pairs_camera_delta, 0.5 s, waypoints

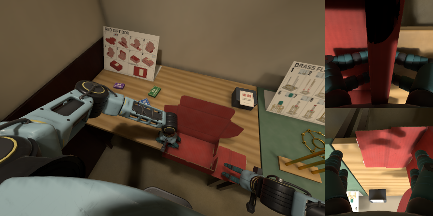R 331 282 572, 14 24 96, -93 -30 21, 112, tips 19 -66 131, 19 66 131, -19 66 131, -19 -66 131. L 30 189 748, 0 58 81, -94 -28 20, 4, tips 19 10 107, 19 -10 106, -19 -10 106, -19 10 106. Base. Head 20 54. Camera 1474, 0 -58 -81

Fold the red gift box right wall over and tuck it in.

R: position x=+47 y=+112 z=-2 rotation rx=+16.0 ry=+5.5 rz=-4.1 thumb thumb_x=-1 thumb_y=+0 thumb_z=+0 index index_x=+0 index_y=-1 index_z=+0 middle middle_x=+0 middle_y=-1 middle_z=+0 ring ring_x=+0 ring_y=+0 ring_z=+0 | L: position x=-1 y=+4 z=+5 rotation rx=-0.1 ry=-0.1 rz=+0.2 grip=-4 thumb thumb_x=+0 thumb_y=-5 thumb_z=-3 index index_x=+0 index_y=+7 index_z=-5 middle middle_x=+0 middle_y=+7 middle_z=-5 ring ring_x=+0 ring_y=-8 ring_z=-5 | base forward=+0 left=+0 turn_left=+0.0
